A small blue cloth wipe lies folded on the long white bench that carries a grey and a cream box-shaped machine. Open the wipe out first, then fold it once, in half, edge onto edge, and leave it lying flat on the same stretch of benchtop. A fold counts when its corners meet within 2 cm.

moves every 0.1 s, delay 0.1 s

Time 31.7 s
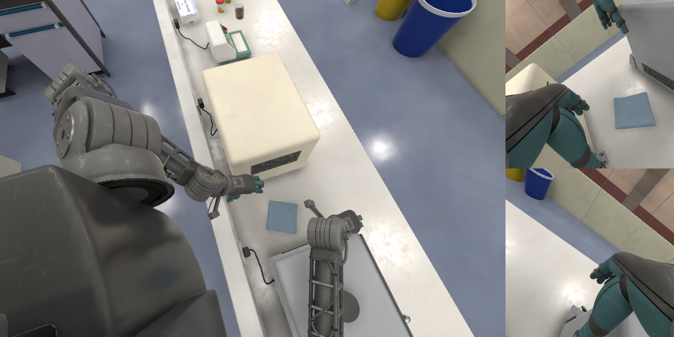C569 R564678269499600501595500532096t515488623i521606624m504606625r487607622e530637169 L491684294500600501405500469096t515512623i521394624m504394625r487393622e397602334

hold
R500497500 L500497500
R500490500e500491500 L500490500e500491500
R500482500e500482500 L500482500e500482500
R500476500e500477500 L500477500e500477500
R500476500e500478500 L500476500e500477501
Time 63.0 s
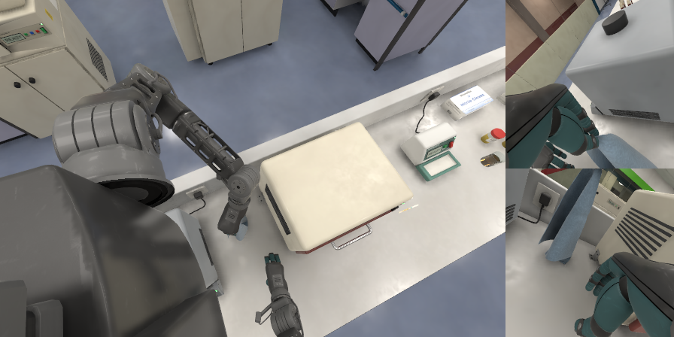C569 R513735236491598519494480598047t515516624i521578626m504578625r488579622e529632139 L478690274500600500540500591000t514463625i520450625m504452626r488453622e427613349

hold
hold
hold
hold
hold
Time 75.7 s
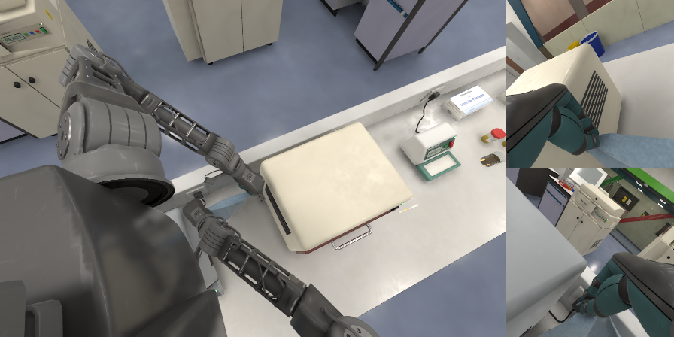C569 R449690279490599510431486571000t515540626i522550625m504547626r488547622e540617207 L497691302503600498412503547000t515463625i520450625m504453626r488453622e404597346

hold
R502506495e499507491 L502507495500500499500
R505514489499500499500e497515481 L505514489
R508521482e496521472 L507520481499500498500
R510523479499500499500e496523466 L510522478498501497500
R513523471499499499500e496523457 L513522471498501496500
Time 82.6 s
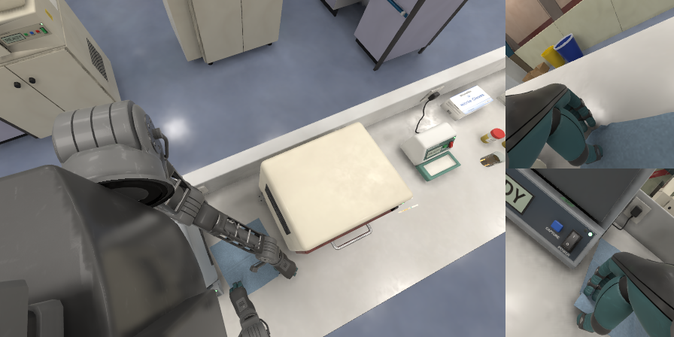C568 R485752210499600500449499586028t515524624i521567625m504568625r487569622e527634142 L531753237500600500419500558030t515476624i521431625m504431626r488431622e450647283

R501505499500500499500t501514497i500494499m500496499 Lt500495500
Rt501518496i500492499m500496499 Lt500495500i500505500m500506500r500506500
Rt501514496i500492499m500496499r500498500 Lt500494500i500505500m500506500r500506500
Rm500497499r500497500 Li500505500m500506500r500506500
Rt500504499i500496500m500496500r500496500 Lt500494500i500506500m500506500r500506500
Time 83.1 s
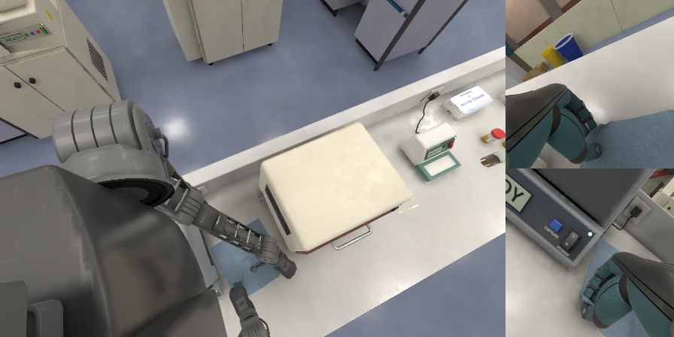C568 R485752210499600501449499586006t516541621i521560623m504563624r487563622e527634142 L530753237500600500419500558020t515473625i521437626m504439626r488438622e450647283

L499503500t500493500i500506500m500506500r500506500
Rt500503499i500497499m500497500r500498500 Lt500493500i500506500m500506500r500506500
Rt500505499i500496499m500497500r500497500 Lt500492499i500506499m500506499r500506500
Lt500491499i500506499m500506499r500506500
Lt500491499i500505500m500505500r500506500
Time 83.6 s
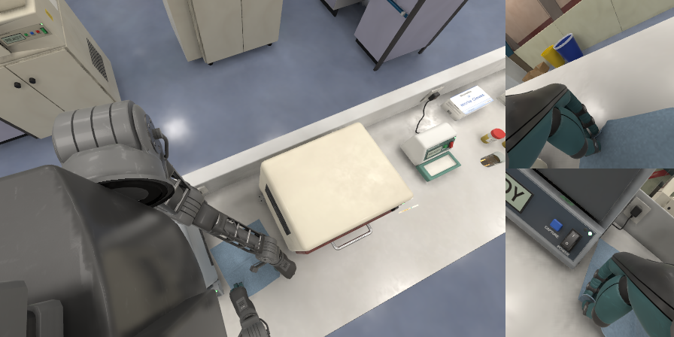C568 R485752210499600501449499586000t516543620i521557623m504558623r487558622e527634142 L530752237500600500419500558006t515468625i521446626m504448626r488447622e450647283

Rt500505498i500495499m500498500r500498500 Li500504500
Lt501492499i500504499
Rt500506498 Li500501499
Ri499494499m500499500r500499500 Lt501488496i499505498m501504498
Rt501506498 Lt502480494i499508497m501506497
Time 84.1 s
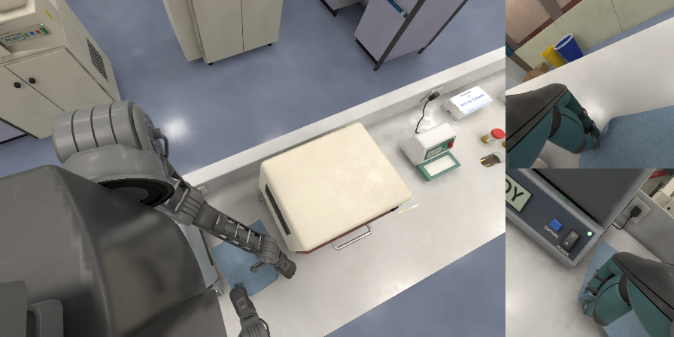C568 R485752210499600501449499586000t516544621i521557623m504555623r487555622e527634142 L531752237500600500419500558000t515464626i521452625m504452626r488453622e450647283

Rt501507498m500499500r500499500 Lt502476491i499510496m501507496
Ri500494499m500498500r500498500
Ri500494498
Rt501508497i500493498
Rt501509497i500493498m500498500r500499500
hold
hold
Rt501510496i499492497m500498499r500499500
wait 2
R501504496
R501500497 L499499500
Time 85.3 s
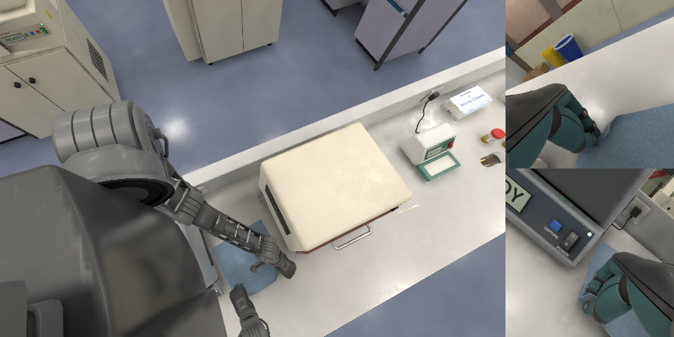C568 R485752210499600501449499586000t515544622i521556624m504553624r487552622e527634142 L530753237500600500419500558000t514462625i523453625m504452626r488453622e450647283

R502495497 L498495501
R501487500 L498487501
R501480503 L497481502
R500481503r500499500 L498482501
R500486501 L499488501
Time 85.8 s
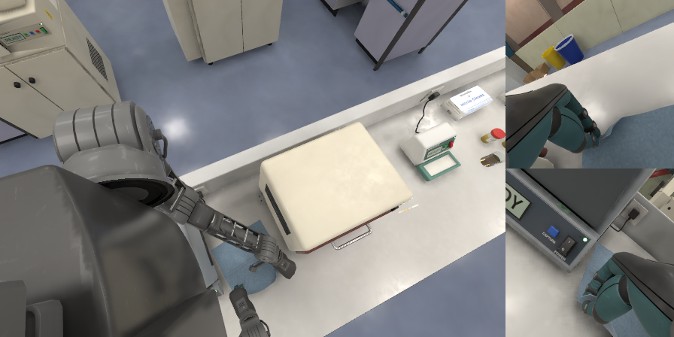C569 R483748208500600500449500586000t515544622i520556625m504553624r487552622e525633136 L527749236500600500419500559000t514461625i523453625m504452626r488453622e443648282

R500493501 L499494501
L499498500
hold
hold
hold
R499492502 L500491500
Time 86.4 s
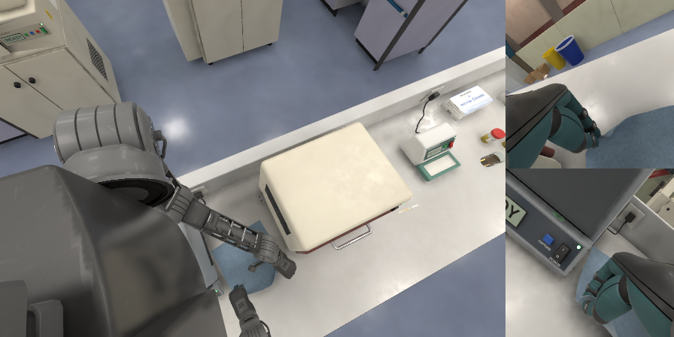C568 R485743211500600500449500586000t515544622i520556625m504553624r487551622e529630136 L529744238500600500419500558000t514461625i523453625m504452626r488453622e442647284

R498482505 L499481501500499500500
R497471507500499500500 L498471502
R496464509 L497463502499499499500e481497513
R495459511500498500500 L498456502e485497526
R494456512 L497454503500499499500e490497531
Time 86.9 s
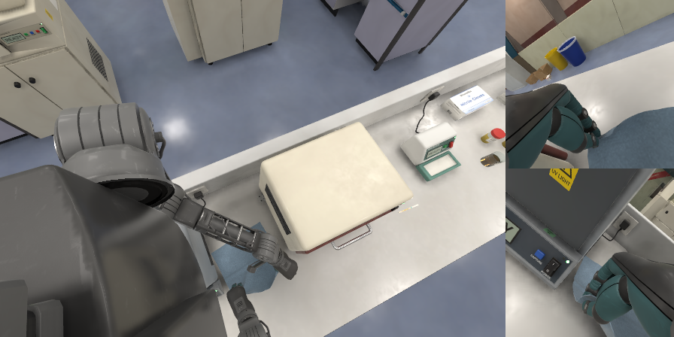C568 R484731214500600500448500585000t515544622i520556625m504553624r487551622e530627132 L529732238501600499418501557000t514461625i523453625m504452626r488453622e435646286

R496454511500498500500 L498453502499499499500e489496523
R495454509500498500500 L497453502499499499500e487496513
R497454507500497500500 L497453503499499499500
R498454505500497500500 L497454504499498498500
R498456505500496500500 L498456505498498498500
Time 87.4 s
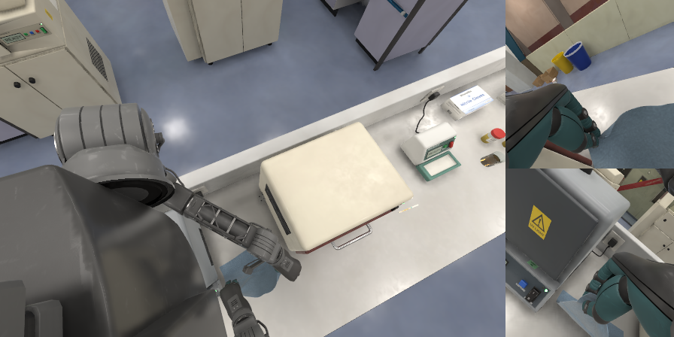C569 R479708217500600500445500584000t515544622i520556625m504553624r487551622e532622125 L525707237503600498417504556000t514461625i523453625m504452626r488453622e427645295

R496463506500496500500 L497463506
R495485513500497501500 L495485513500500498500
R492509520499497501500 L491510519501501498500
R488524527499495501500 L487525527502503498500
R486529531500494501500 L486529531502504498500
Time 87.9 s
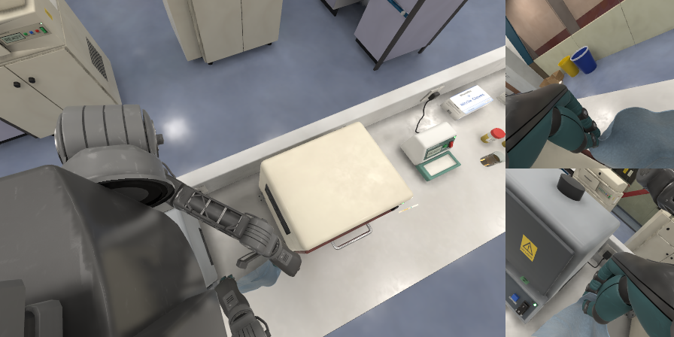C569 R477695222500600500440500580000t515544622i520556625m504553624r487551622e535622129 L522695243507600497417507555000t514461625i523453625m504452626r488453622e421642301

R485529534500494501500 L484530533502504498500
R484528535500494502500e499519549 L484529535502504497500
R485528536500494502500 L484529535502504497500t503479492
R486529536500495501500 L484530534502504498500
R484530533499495501500 L484531533502504498500
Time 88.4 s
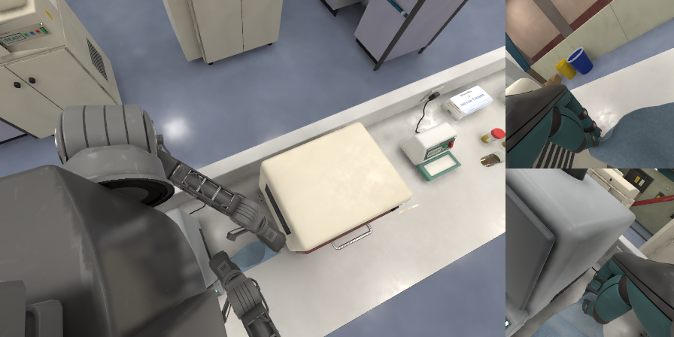C569 R469711241497600499431499572000t515544622i520556625m504553624r487551622e535633154 L515711261511599500422509562000t514461625i523453625m504452626r488453622e417635318

R485530531500495501500 L485531532502503498500
R489528527500496501500 L488529526501502498500
R493526517499497500500 L492527516500502498500
R502521495498500498500 L502521495498500498500
R511518474497504495500 L511517475495497498500
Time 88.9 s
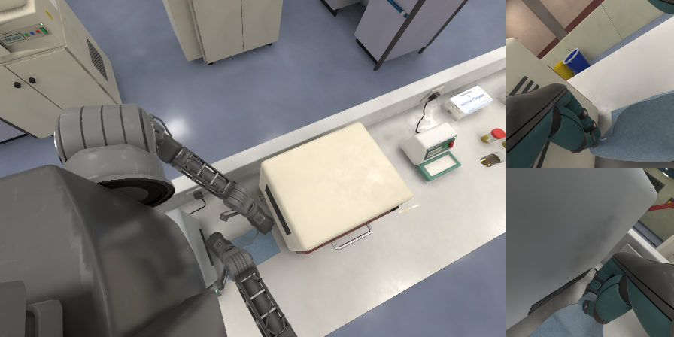C569 R462727255496600497425499567000t515544622i520556625m504553624r487551622e528638176 L508726276515599502425510566000t514461625i523453625m504452626r488453622e420630329

R516521461496506494500 L516520462492495497500
R515523464497506494500 L515524464492495497500
R513522471497506494500 L514523471493495498500
R510520475497505495500 L511520475494496498500
R507515483498503496500 L507514483496497498500
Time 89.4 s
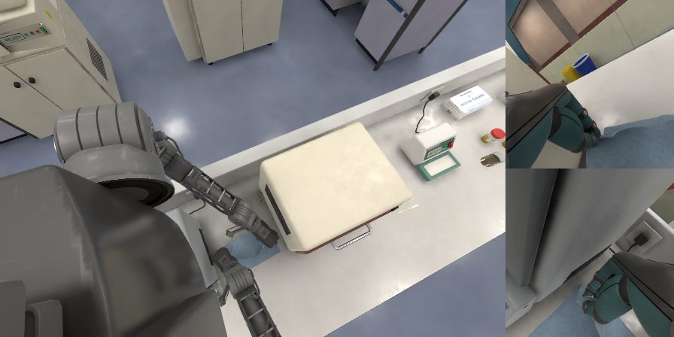C569 R469738239505599491432510573000t515544622i520556625m504553624r487551622e525640163 L515738260520598492421521558000t514461625i523453625m504452626r488453622e428640316

R505510489499502497500 L505509489498498499500
R502505495 L502505494
L501501499499500500500
hold
L500500501
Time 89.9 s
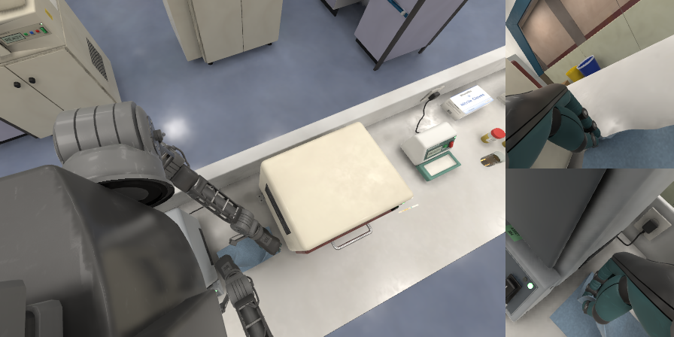C569 R472743234509599489435514575000t515544622i520556625m504553624r487551622e522641159 L517743254522597488420525555000t514461625i523453625m504452626r488453622e432643311

hold
hold
hold
R503503498499501499500 L507504499499499500500
R506506495498502498500 L514509498498499499500
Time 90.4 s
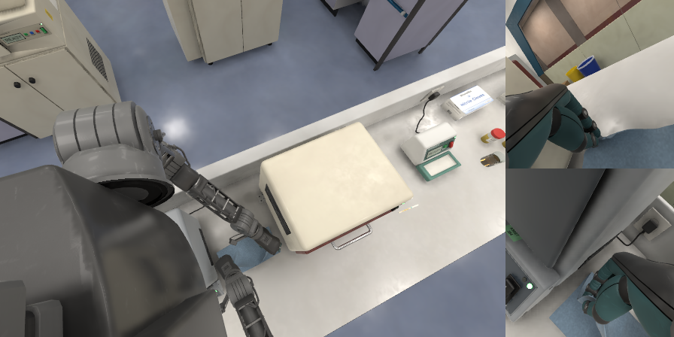C569 R472743234509599489436514575000t515544622i520556625m504553624r487551622e522641159 L517743254522597487420525554000t514461625i523453625m504452626r488453622e433642311

R507511494 L516513496498499499500
R505514495499501499500 L511516497498499499500
R502512497 L505514498
R501509498 L502509499
R500505499 L500505499
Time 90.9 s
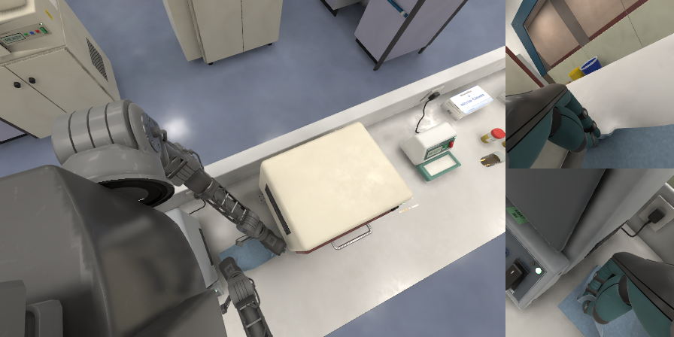C569 R475749231511598486438518576000t515544622i520556625m504553624r487551622e521642159 L523750253524596485419528552000t514461625i523453625m504452626r488453622e443645309

hold
hold
hold
R498500500 L501499497
R497500500 L502500495
L502500495
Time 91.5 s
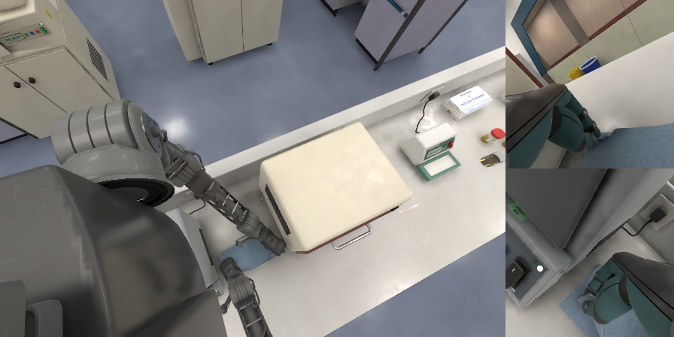C569 R474749231511598486438517576000t515544622i520556625m504553624r487551622e520642159 L523750253523596485419528552000t514461625i523453625m504452626r488453622e444645309

hold
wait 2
R500500500 Lm501506496
Rt501503499i500497499m500503500r500505500 Lt502488495i498502499m500499498r499494500
Rt500490501i500507500m500511501r500514501 Lt501503498i499489501m500489499r499487500
Rt500481502i500513501m500514501r500518500 Lt501515500i499483501m500484500r499480500
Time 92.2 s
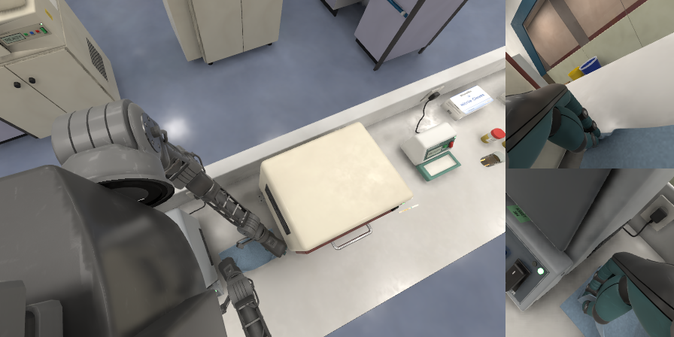C569 R474749231511598486438517576000t515544622i521556625m504553624r487552622e520642159 L524750251523596485419528552000t514460625i523452625m504451626r487452622e445645308

Rt500480502i500514501m500514501r500513499 Lt502517500i500479500m500481500r500485500
Rt500488502i500508501r500508499 Li499484499r501491499
Li499492500m500494500r501495500
Lt500501500i499498500
hold
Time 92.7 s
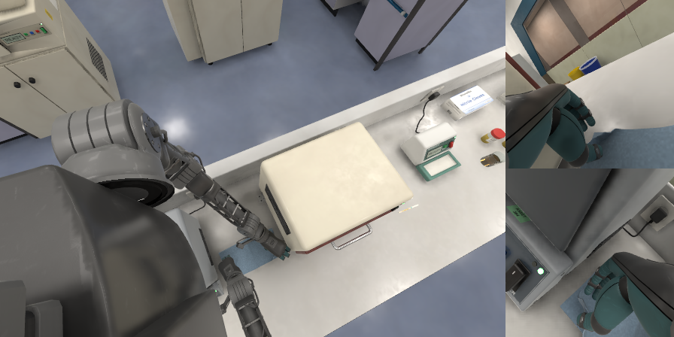C569 R474749231511598486438517576031t515524625i521570626m504570625r487570622e520642159 L524750251523596485419528552032t515476624i521430625m504430625r487432621e445645308

Li500501500r500499500
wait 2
R500499500 L500499500
R500495499 L500495500
R501490498 L499490500
R503483497 L498483501
R506478495501501500500 L496476502500500501500
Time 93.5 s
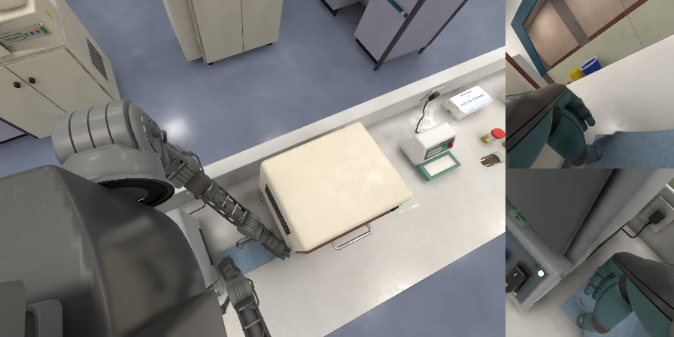C569 R474747231511598486438517576032t515523625i521570626m504570625r487571622e521641158 L524748251523596485419528552031t515476624i521430625m504430625r488430622e443645308

R514476491502504501500 L490471505502501503500
R522478487504507502500 L482469508504502506500
R528480486505508503500 L477468511506502508500
R528481485505509504500e516480470 L476468512506502508500e462487500
R529481485505509503500 L475469512506502507500
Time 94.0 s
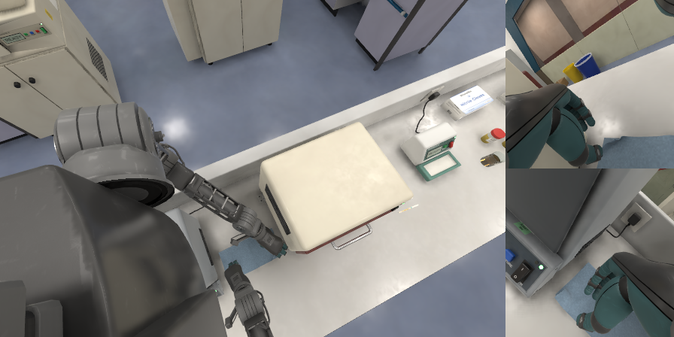C569 R482735226507599491444512582032t515524625i521570626m504570625r487571622e527635144 L516733255515598490419518555031t515476624i521430625m504430625r488430622e426641311

R529481485505509503500 L476470512505502507500
R526484487504508503500 L478474510504502507500
R522487490503506502500 L483479509504502506500
R515491493503504501500 L487485506503501504500
R509494495502503501500 L492490503502501503500
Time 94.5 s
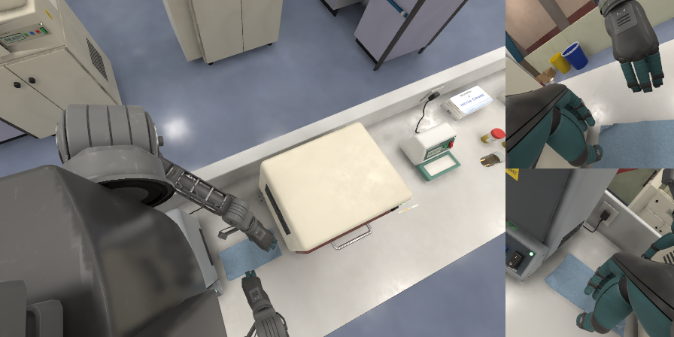C569 R496726219501600498457502590032t515523625i521570626m504570625r487571622e533625131 L504718261502600498420503559031t515476624i521430625m504430625r488430622e412633315

R504497498 L496495501
hold
hold
hold
hold
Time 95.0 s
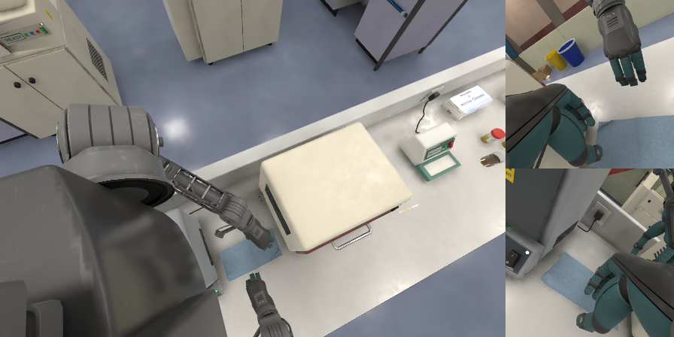C569 R499725218500600500459500591032t515523625i521570626m504570625r487571622e534623128 L501715262500600500420500560031t515476624i521430625m504430625r488430622e410632316

L500500500
hold
hold
hold
hold
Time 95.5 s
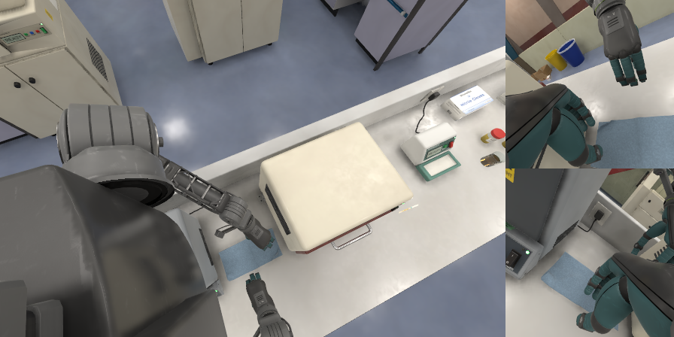C569 R499725218500600500459500591032t515523625i521570626m504570625r487571622e533623128 L502715262500600500420500560031t515476624i521430625m504430625r488430622e410632316

done
